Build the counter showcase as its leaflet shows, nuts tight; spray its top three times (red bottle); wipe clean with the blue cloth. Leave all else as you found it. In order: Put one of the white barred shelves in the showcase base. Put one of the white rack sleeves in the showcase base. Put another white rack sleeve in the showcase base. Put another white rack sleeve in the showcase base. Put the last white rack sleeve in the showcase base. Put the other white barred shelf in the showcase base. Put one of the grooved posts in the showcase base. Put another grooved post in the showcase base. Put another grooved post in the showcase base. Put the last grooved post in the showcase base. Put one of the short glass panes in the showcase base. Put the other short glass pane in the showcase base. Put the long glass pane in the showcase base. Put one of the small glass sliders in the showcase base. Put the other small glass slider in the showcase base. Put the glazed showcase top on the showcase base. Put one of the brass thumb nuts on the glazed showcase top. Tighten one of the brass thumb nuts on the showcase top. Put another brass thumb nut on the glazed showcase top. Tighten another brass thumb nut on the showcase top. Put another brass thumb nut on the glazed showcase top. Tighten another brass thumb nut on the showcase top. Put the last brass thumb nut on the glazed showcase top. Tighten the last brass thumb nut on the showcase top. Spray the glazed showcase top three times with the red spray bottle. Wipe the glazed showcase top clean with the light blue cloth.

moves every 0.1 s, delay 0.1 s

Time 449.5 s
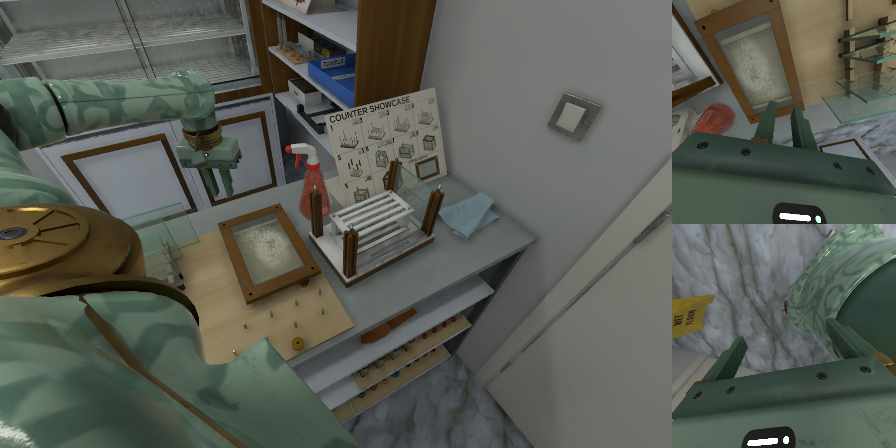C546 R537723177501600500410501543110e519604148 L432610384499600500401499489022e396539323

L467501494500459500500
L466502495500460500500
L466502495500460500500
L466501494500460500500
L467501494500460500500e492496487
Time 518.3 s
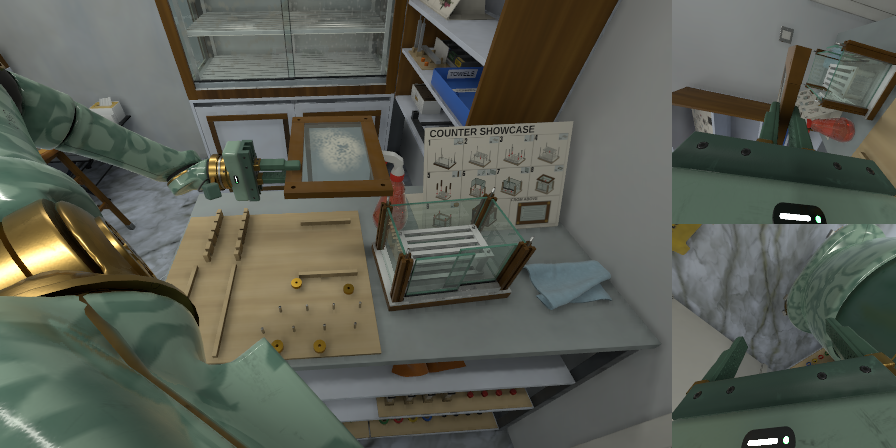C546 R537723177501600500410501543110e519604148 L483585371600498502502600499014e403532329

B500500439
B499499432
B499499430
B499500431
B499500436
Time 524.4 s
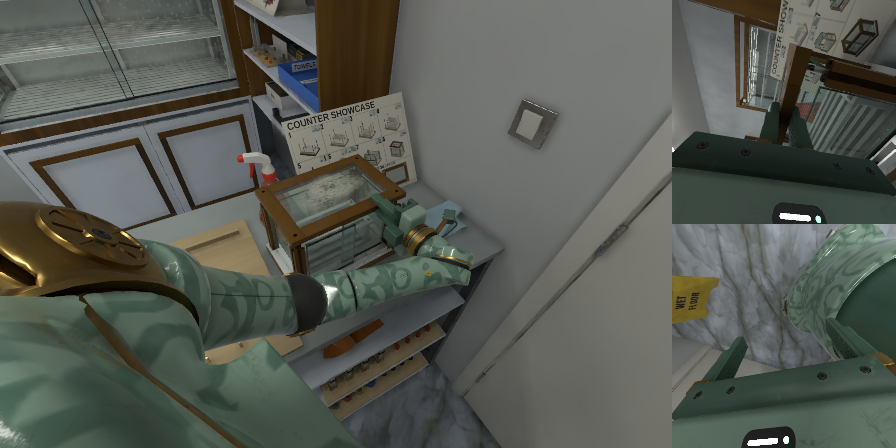C546 R537723177501600500410501543110e519604148 L519612380443499582501600501014e483604310

hold
hold
L499500499
L499502499
L500502499
L500501499
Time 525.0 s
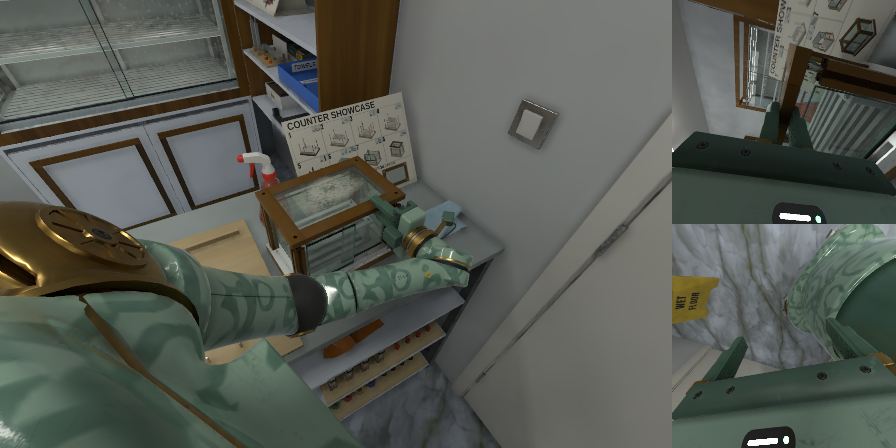C546 R537723177501600500410501543110e519604148 L519614380443500582501600501014e483604309

L500501499
L500502499
hold
hold
hold
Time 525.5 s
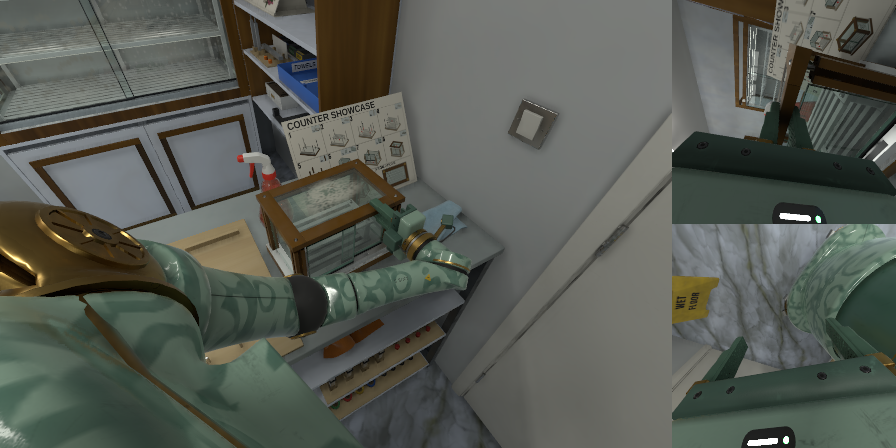C546 R537723177501600500410501543110e519604148 L519615380443500582501600501014e484604309

L500498500499500501500
L500498500498500500500
L499498500498500500500
L499498499497500498510
L500497499498500499505
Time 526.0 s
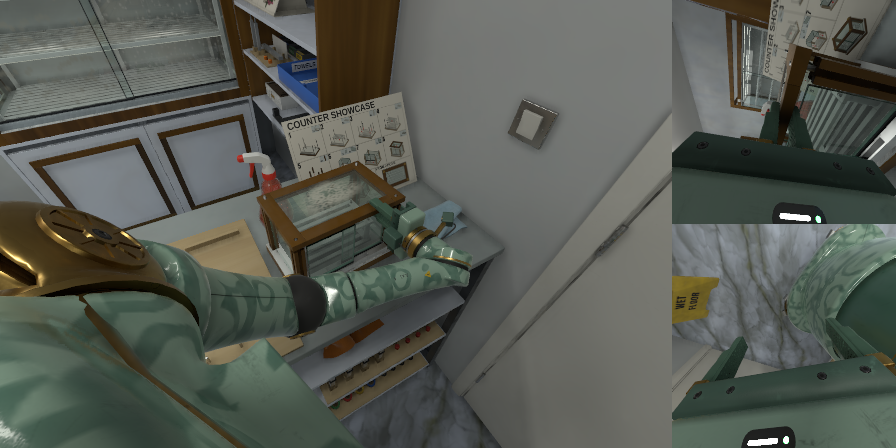C546 R537723177501600500410501543110e519604148 L519615380444506582505600496019e483604309

L500497499
L502498496
L504498493
L505499492
L505500492501500501500
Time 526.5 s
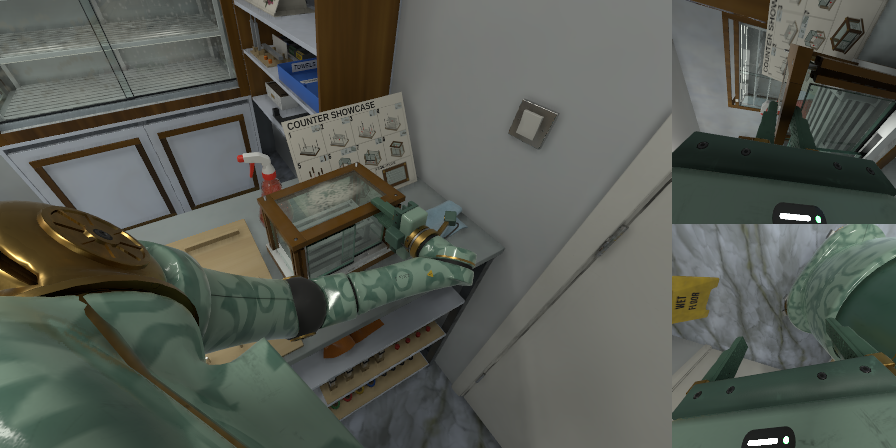C546 R537723177501600500410501543110e519604148 L521615378444506582504600495019e484605308

L503503495502500501500
L501505498503500502500
L500506499503500502500
L500505499503500502500
L500503500
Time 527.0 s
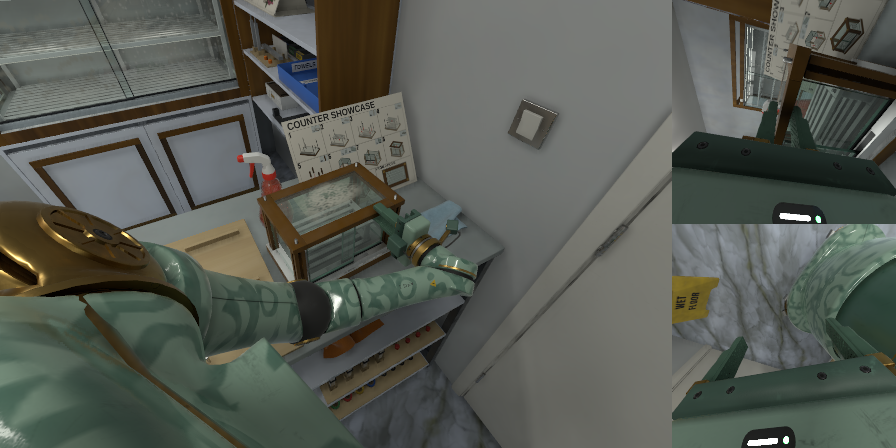C546 R537723177501600500410501543110e519604148 L521617377444500583501600501019e486605307

hold
L500500500
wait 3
L500500500
L500501500
hold
hold
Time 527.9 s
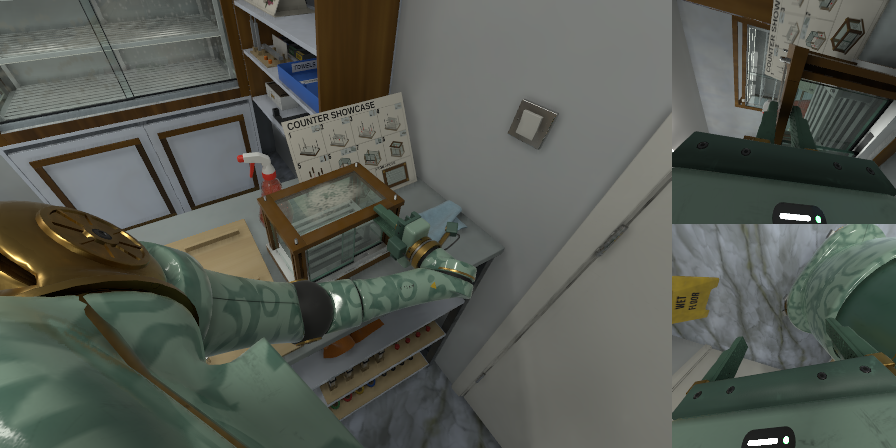C546 R537723177501600500410501543110e519604149 L522618377444500583501600501019e486604307

L500500500
hold
L504500494500500500511
L511500484
L514491480
L511477484
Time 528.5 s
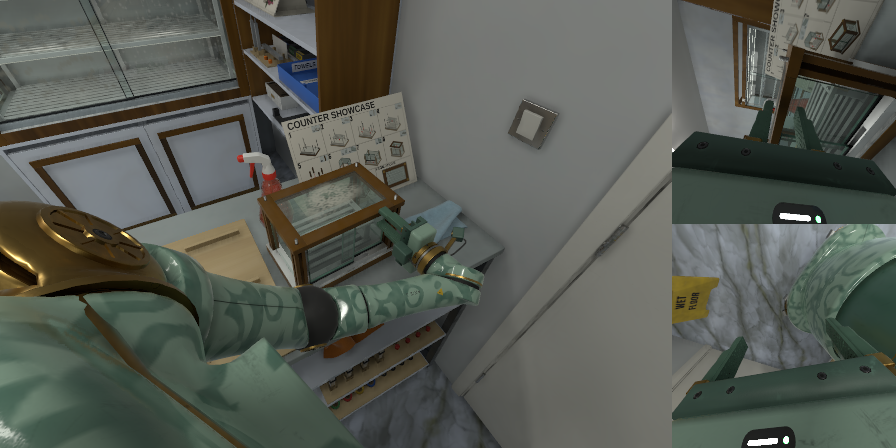C546 R537723177501600500410501543110e518604149 L525617372444500583501600501030e489605304

L506464491
L502454497
L500455500
L500464500
L500477500
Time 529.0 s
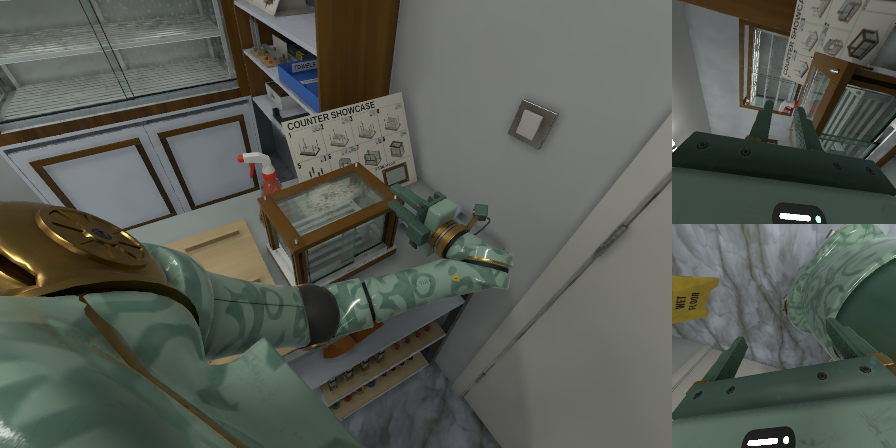C546 R537723177501600500410501543110e519604149 L527595369444500583501600500030e488604306

hold
hold
hold
L500499500
B497499503
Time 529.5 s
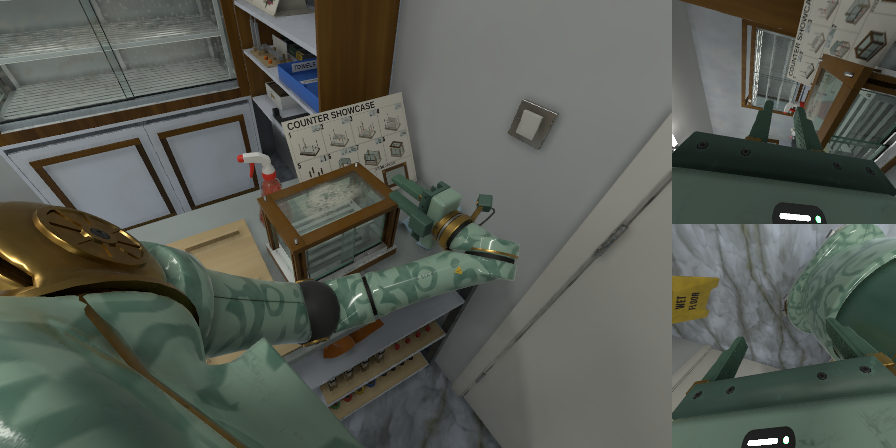C546 R537723177501600500410501543110e519604149 L527593370444500583501600501030e489603306

B490495511
B481490521
B472485531
B466482538
B463480541
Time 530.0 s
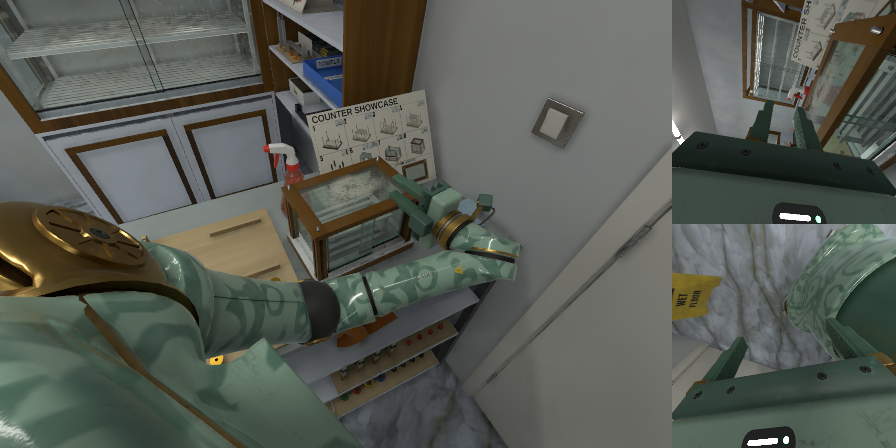C546 R537723177501600500410501543110e518604150 L527593370444500583501600501030e491603308

B464481540
B468483536
B475487528
B484492517
hold
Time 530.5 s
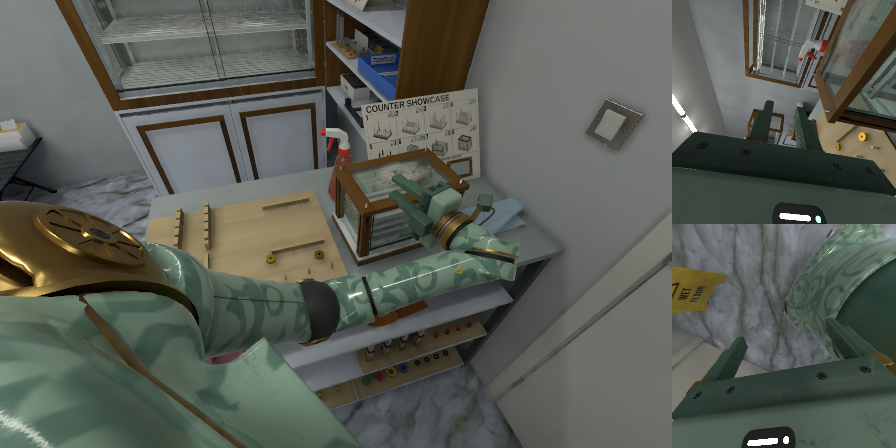C545 R537723178501600500410501543110e519604150 L527593370444500583501600501030e490604308

hold
L494514500496504499512
L485527495492509497500
L479536491489514495500
L477543490485517492500
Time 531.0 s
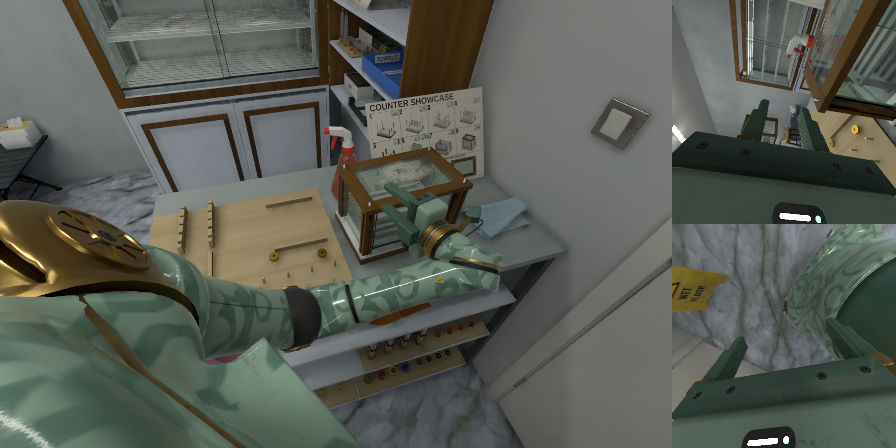C546 R537723178501600500410501543110e518604149 L523601368452508587504600493042e482607306

L476548488481521489500
L477548486479523486500
L477544483476522483500
L477540481473519480500
L479533482474513482500
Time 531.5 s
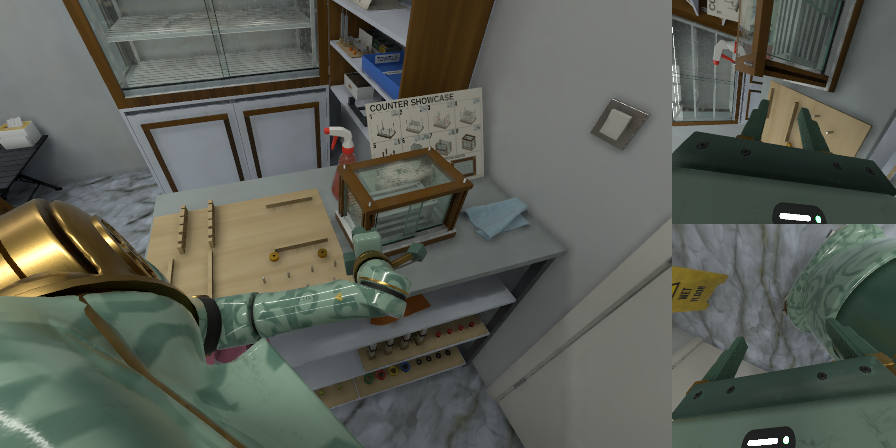C546 R537723177501600500410501543110e519604149 L510626361497550587517586451042e445612305

L480527485475506486500
L475529484468499489500
L467532481461494494500e470481505
L463532480458491501500e483484510
L462529482459490508500
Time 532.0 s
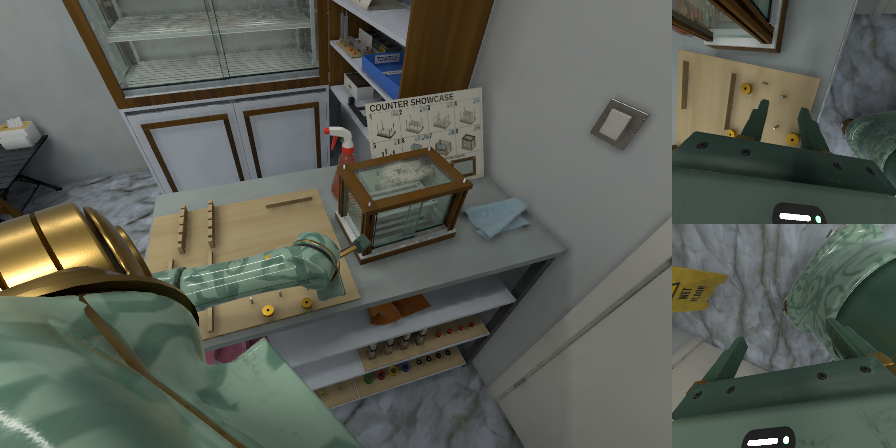C546 R537723177501600500410501543110e519604149 L496643350515589543530538412042e419601307

L469521486466493510500
L478513491476496509500
L488507496487498505500
hold
L499500501
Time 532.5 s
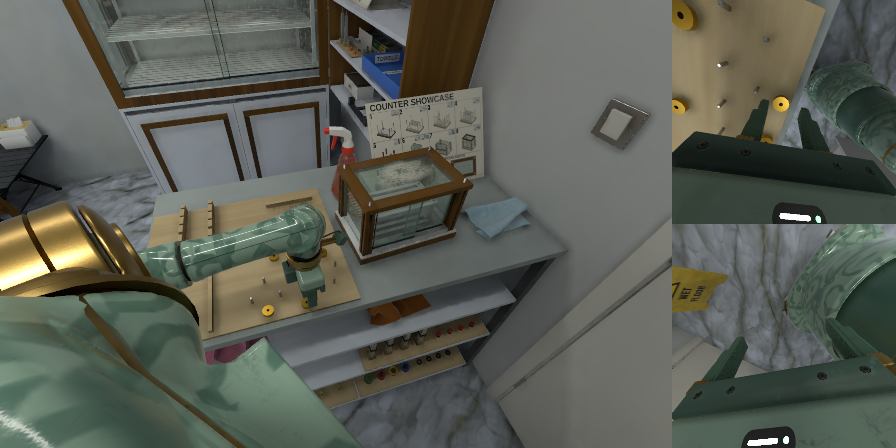C546 R537723177501600500410501543110e519604148 L484652344501600500535500406042e418596314

hold
hold
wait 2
L499501500
hold
hold
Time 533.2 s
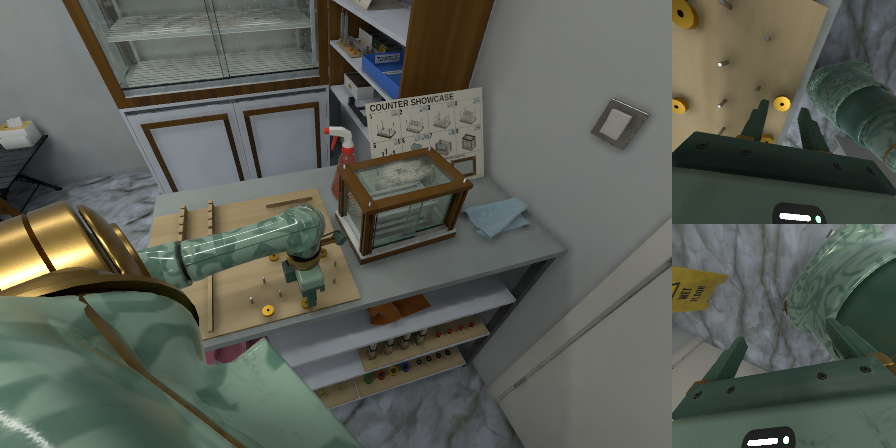C546 R537723177501600500410501543110e519604149 L483652345500600500535500406042e418596314

hold
L498511499500501501500
L495522499e503509489
L496522499
L499516499
L500509499
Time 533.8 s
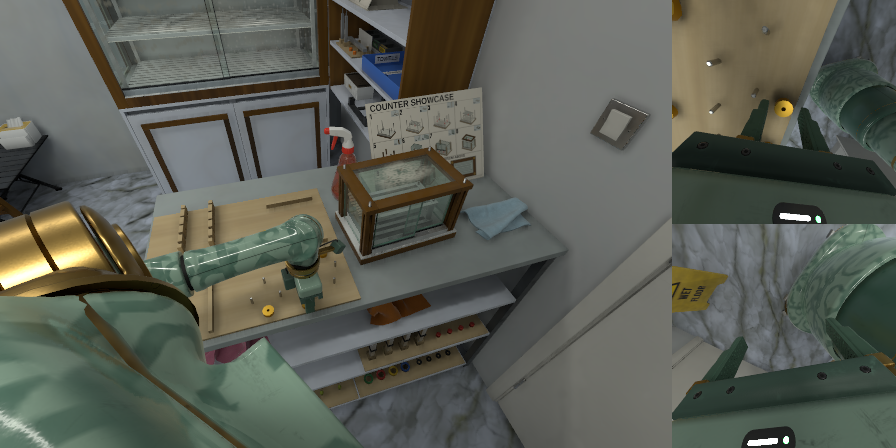C546 R537723177501600500410501543110e519604149 L482659344500600500534500406042e419599311

hold
hold
L500499500500500500475
hold
hold
